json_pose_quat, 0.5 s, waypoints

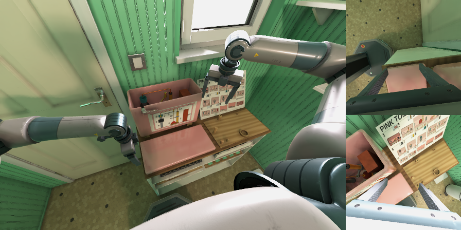R 491 -392 1085, 13 -8 -99, -67 -74 -3, 110. L 440 67 875, 0 -5 -100, 100 0 0, 110. Base. Head -20 48. Camera 129 -28 1472, 63 -23 -75, -34 -94 0
{"right": {"position": [0.491, -0.392, 1.085], "rotation": [0.012, 0.929, -0.362, 0.077], "gripper": 0.110}, "left": {"position": [0.440, 0.067, 0.875], "rotation": [0.019, 0.707, 0.707, -0.018], "gripper": 0.110}, "base": [0.000, 0.000, 0.000], "head": [-0.348, 0.838]}

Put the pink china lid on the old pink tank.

{"right": {"position": [0.438, -0.414, 0.944], "rotation": [-0.008, 0.779, -0.627, 0.003]}, "left": {"position": [0.440, 0.067, 0.876]}}
